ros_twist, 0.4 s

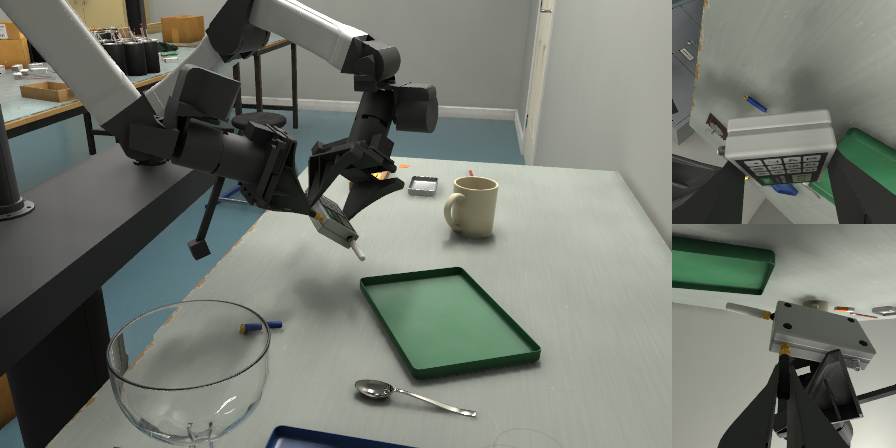R 440 -16 143, 75 54 -38, -57 82 6, 8. L 462 62 110, -18 -67 -72, 64 48 -60, 65. Camera 620 -790 448, -15 91 -38, 99 17 0

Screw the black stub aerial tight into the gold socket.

right_twist: {linear: {x: -0.001, y: 0.002, z: 0.000}, angular: {x: 1.29, y: 0.95, z: -1.21}}
right_gripper: {position: 0.004}
left_twist: {linear: {x: 0.000, y: 0.000, z: 0.000}, angular: {x: 0.00, y: 0.00, z: 0.00}}
left_gripper: {position: 0.054}
